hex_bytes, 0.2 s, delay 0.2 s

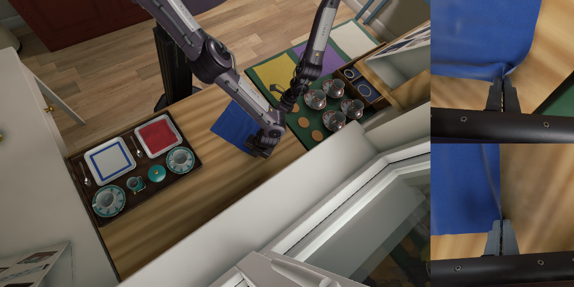R 272 861 291, 5 100 7, 85 0 -52, 2. L 378 862 467, -23 94 -25, 48 34 81, 2. Base. Camera 886, 11 93 35, 99 -12 0

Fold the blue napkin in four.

80481C8038067FE819E497F081B7F6800800800D8F800800800
